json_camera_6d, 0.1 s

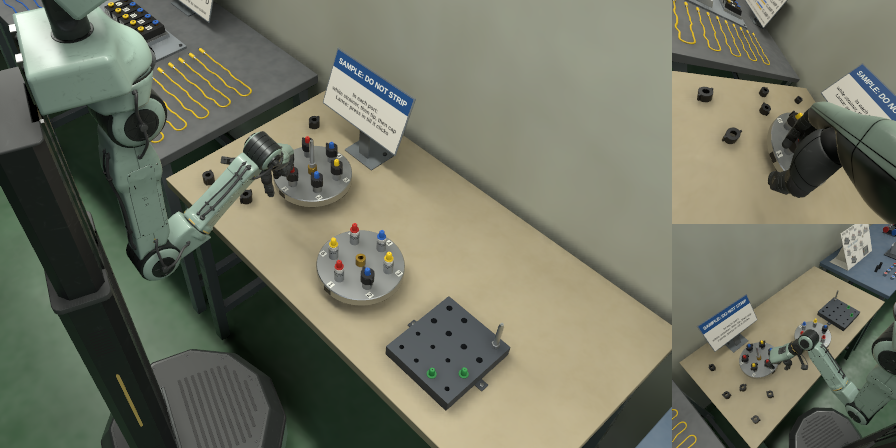R -167 -111 1865, 1 66 75, 17 -74 65, 28, tips 19 23 149, 19 89 149, 8 53 89, -13 48 79. Base. Camera 2328, 0 -66 -75
{"arm": {"position": [-0.167, -0.111, 1.865], "rotation": [-0.986, -0.123, 0.114, 0.167, -0.742, 0.649], "gripper": 0.028, "thumb": [0.019, 0.023, 0.149], "index": [0.019, 0.089, 0.149], "middle": [0.008, 0.053, 0.089], "ring": [-0.013, 0.048, 0.079]}, "base": [0.000, 0.000, 0.000]}

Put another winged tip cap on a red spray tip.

{"arm": {"position": [-0.191, -0.117, 1.886], "rotation": [-1.000, -0.005, 0.002, 0.006, -0.751, 0.660], "gripper": 0.028, "thumb": [0.019, 0.024, 0.149], "index": [0.019, 0.089, 0.149], "middle": [0.008, 0.053, 0.089], "ring": [-0.013, 0.048, 0.079]}, "base": [0.000, 0.000, 0.000]}
